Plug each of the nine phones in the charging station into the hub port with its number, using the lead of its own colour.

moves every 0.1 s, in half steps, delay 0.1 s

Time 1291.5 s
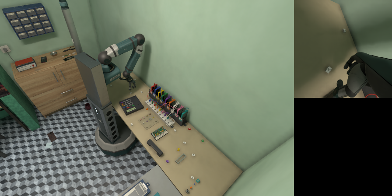C546 R464793564500592462551533580025t516519606i516574608m506544574e486654578

hold
hold
hold
hold
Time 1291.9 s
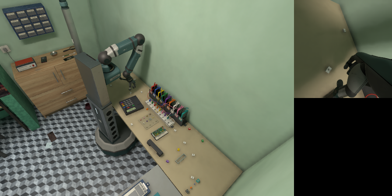C546 R464793565500592462551533580025t516519606i516574608m506544574e486654578

done
